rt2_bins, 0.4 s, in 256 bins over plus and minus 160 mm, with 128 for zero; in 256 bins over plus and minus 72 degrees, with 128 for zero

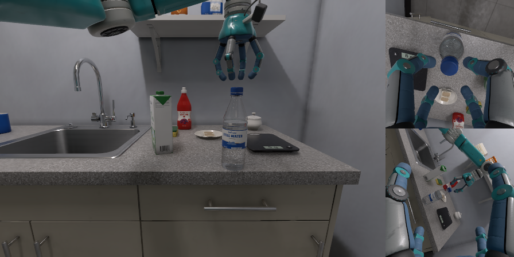R 333 -70 321, 15 99 -7, 96 -13 26, 126, tips 0 -73 123, 72 0 123, 0 72 123, -72 0 123. L 536 303 246, 7 -1 -100, -97 -23 -7, 54, tips 0 34 123, 34 0 123, 0 -33 123, -33 0 123. Camera 143 66 209, 69 69 -22, 71 -71 0

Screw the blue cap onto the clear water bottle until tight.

0 128 128 128 128 128 128 0 128 128 128 128 128 128 128 128 128 128 128 128 95 127 161 129 100 128 145 128 128 128 128 128 128 128 128 128 128 128 128
